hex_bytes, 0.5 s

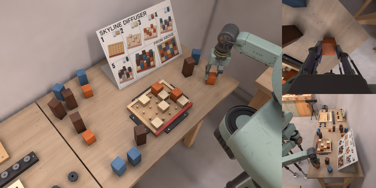R 347 834 716, 0 100 0, 99 0 -17, 39. Base. Camera 1749, 0 81 59, 100 0 0

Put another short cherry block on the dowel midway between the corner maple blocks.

71A7436487F48033F3C08800800800
